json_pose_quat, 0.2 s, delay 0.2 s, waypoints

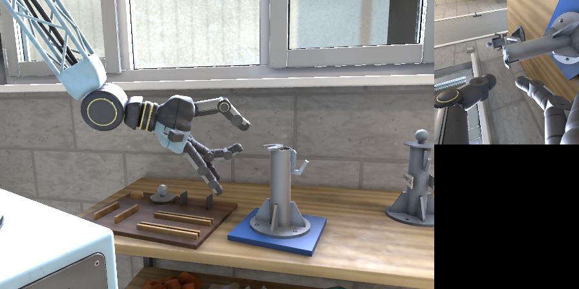R 645 80 223, 71 -65 -27, -3 35 -94, 31, tips 0 -29 176, 30 122 159, 0 25 178, -30 121 160. Camera 28 -321 340, 79 58 -18, 59 -81 -2
{"arm": {"position": [0.645, 0.080, 0.223], "rotation": [0.306, -0.230, 0.763, -0.521], "gripper": 0.031, "thumb": [0.000, -0.029, 0.176], "index": [0.030, 0.122, 0.159], "middle": [0.000, 0.025, 0.178], "ring": [-0.030, 0.121, 0.160]}}

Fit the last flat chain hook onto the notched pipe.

{"arm": {"position": [0.650, 0.083, 0.207], "rotation": [0.233, -0.225, 0.720, -0.613], "index": [0.030, 0.124, 0.157], "middle": [0.000, 0.026, 0.179], "ring": [-0.030, 0.124, 0.157]}}
